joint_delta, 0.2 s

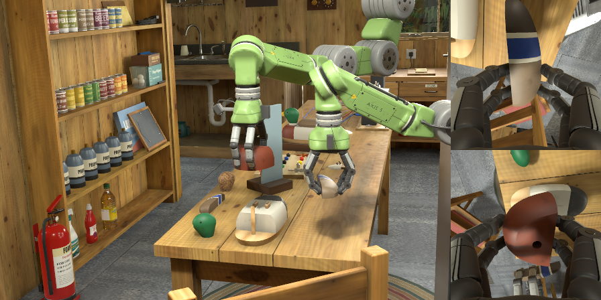R joints -19 20 59 27 131 133 -78, 593 -20 1008, 0 0 -100, -66 -75 0, 55, tips 19 -34 146, 18 36 146, -18 36 146, -18 -35 146. L joints -16 -14 48 84 105 165 95, 441 100 949, 0 0 -100, -91 42 0, 35, tips 19 26 146, 18 -25 146, -18 -24 145, -18 25 146. Torso joints 786. Base. Camera 1110 1310 1375, -32 -92 -23, -94 33 -4

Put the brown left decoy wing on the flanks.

R501489511504498504496485t499531489i500454481m500454481r500543483 L496494505502496502501485t500479492i500528489m500527489r500473489 B509503514
